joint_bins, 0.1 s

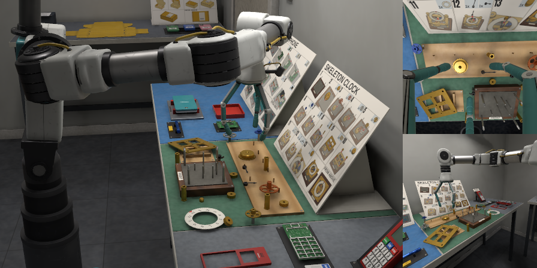R joints 107 28 -97 85 -81 88 1, 577 -47 104, 0 0 -100, -58 -82 0, 95, tips 0 -54 200, 47 27 200, -47 27 200. Torso joints 260. Camera 178 -1413 683, 17 91 -38, 98 -19 -1

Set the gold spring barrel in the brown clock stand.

125 126 127 126 126 125 129 110 128 131 128 125 127 128 131 127 128 128
